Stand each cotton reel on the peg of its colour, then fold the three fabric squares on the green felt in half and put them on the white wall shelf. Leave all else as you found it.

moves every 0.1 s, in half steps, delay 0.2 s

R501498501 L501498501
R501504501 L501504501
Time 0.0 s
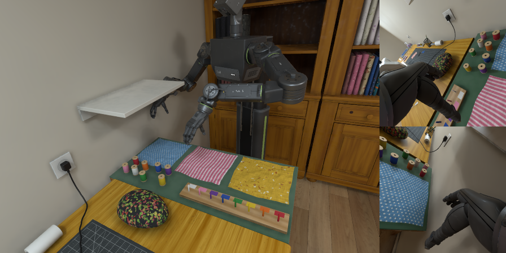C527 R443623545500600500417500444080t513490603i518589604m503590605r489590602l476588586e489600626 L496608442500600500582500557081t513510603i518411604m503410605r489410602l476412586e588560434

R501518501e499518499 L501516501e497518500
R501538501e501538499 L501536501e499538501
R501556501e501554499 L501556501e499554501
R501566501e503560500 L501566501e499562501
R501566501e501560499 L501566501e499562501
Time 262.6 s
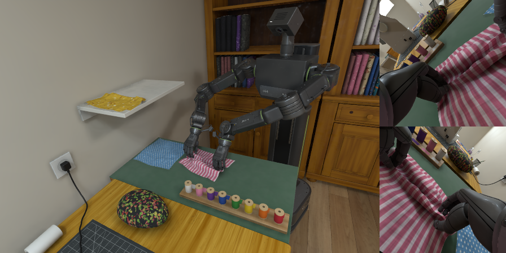C527 R491661485499600498446498416018t513524604i517555605m503555605r490555602l477556591e516603578 L521663458500600499557501582000t516460600i517450605m507455606r489459602l477458592e596584451

Rt500504500i500495500m500494500r500495500l500496500
Ri500495500m500494499r500495500l500496500
Rt500504500i500495500m500494499r500495500l500496500
Rt500504500i500495500m500494500r500495500l500496500
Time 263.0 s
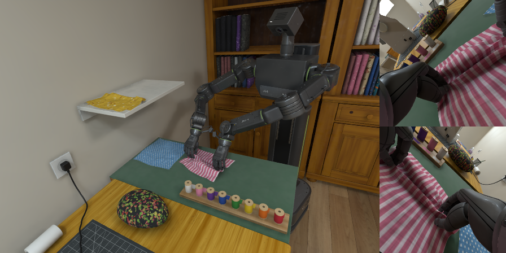C527 R491662485499600498446498416007t513529604i517549605m503548606r490548602l477551591e517603578 L521663458500600499557501582000t516460600i517450605m507455606r489459602l477458592e596584451

Rt500504500i500495500m500495500r500495500l500496500
Rt500504500i500495499m500495500r500495500l500496500
Rt500505500i500494499m500495500r500495500l501496500
Rt500507499i500494498l501495500
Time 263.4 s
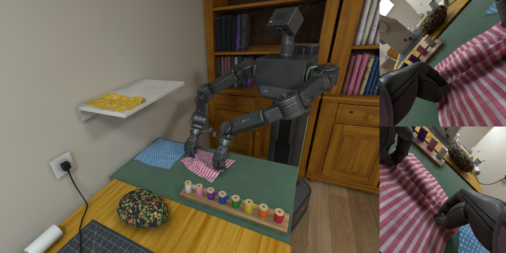C527 R491662485499600498446498416000t513531605i517544606m503542606r489541602l476545591e517603578 L521663458500600499557501582000t516460600i517450605m507455606r489459602l477458592e596584451

Rt501511496m501496497
Rt503527488i498485494m502491495
Rt505540476i497478488m502487491
Rt506542472i496475486m501485491
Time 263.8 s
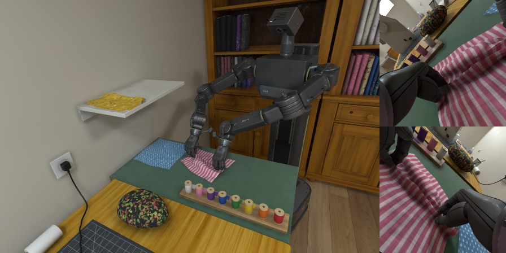C527 R491662485499600498446498416000t513532605i519543606m504541606r489538602l477540591e517603578 L521663458500600499557501582000t516460600i517450605m507455606r489459602l477458592e596584451

Ri496477487
hold
hold
hold
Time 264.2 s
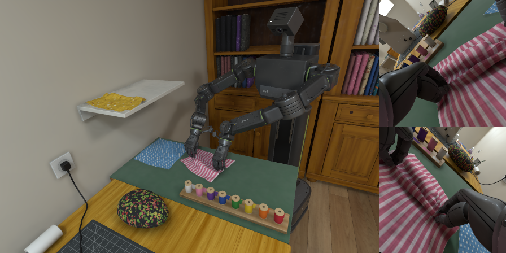C527 R491662485499600498446498416000t513533605i518542606m503541607r489538602l477540591e517603578 L521663458500600499557501582000t516460600i517450605m507455606r489459602l477458592e596584451

R500496500 L501504504
R500490500 L501498504
R500484500 L503490506
R501476501500498500500 L503480506e496482498
R503468500 L505468506500498500500m497514492r500501500l500501500
R504460499 L507456505t502474482
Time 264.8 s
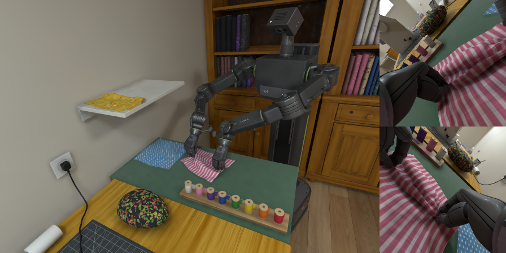C527 R491661485499600498446498416000t513533605i518542606m503541607r489538602l477540591e516603578 L521663458500600499557500582000t517460600i517450605m507455606r489459602l477458592e596584450

R506454497500498500500 L507446505
R506448497 L508442506501498501500
R506444497500496500500 L510438507499498501500
R506444497 L512438508
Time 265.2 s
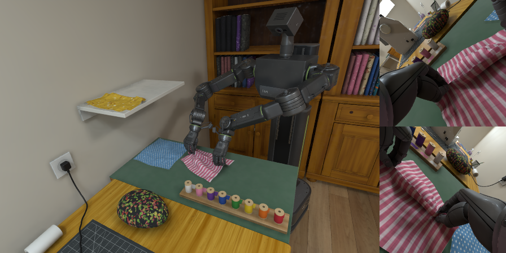C527 R491655485499600498447498415000t513533605i518542606m503541607r489538602l477540591e515601579 L521657459500600499556501583000t516459600i517450605m505457606r489460602l477459592e596580449

R506442497 L512436508499496501500
R509442498499498501500 L515438508e505458490
R512442495499496501500e496488501 L518438508e505446493
R514444495e492476497 L521440508500498500500e504438496
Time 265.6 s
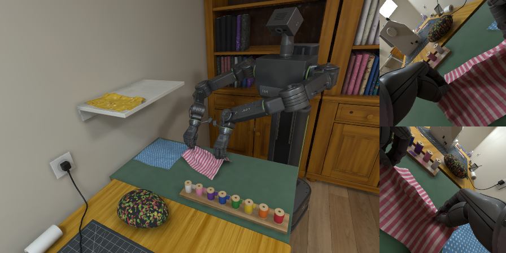C527 R491647484499600498448498415000t513534605i518542606m503541607r489538602l477540591e514598580 L523647460499600499555502584000t516459600i517450605m505457606r489460602l477459592e598574447

R520446492 L528442507500498500500e507440493
R524450491500498500500 L534444504e512438492
R533454489 L541448500500498500500e516436491
R539458486500496500500 L544452498500496500500e520440490
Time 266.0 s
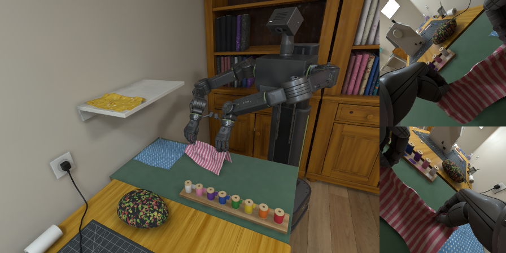C527 R493638483499600497449497414000t513534605i518542606m503541607r489538602l477540591e513595580 L526638462499600499554502584000t516459600i517450605m505457606r489460602l477459592e599566445

R543462485 L548456496e525448485
R545466483 L551462494e528448486
R545470483500498500500 L550466492500498500500e526446490
R542474483500498500500 L549472491499498501500e524454491
